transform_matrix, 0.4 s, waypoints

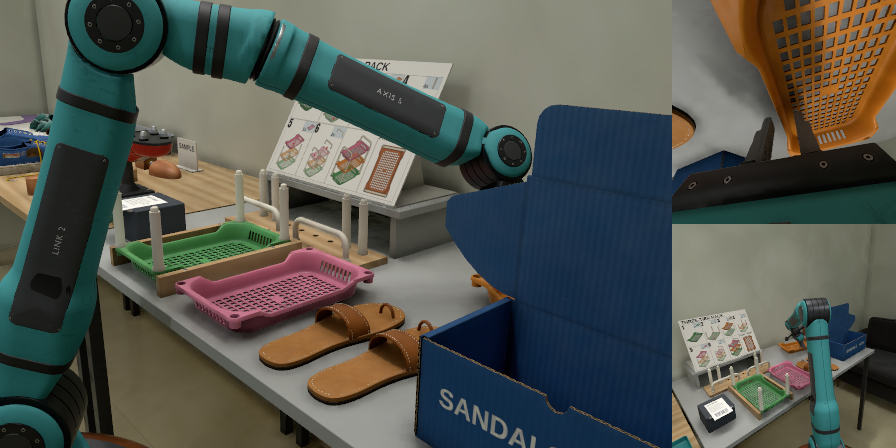R 739 -323 821, 6 -44 -90, 100 0 7, 29. Base. Camera 91 -925 1195, 44 85 -29, 89 -46 1
matrix: 0.033 0.997 0.064 0.739 0.898 -0.002 -0.440 -0.323 -0.439 0.072 -0.896 0.821; gripper: 0.029
base: 0.000 0.000 0.000

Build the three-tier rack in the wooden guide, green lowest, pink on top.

matrix: 0.034 0.997 0.066 0.740 0.898 -0.001 -0.440 -0.323 -0.438 0.074 -0.896 0.799
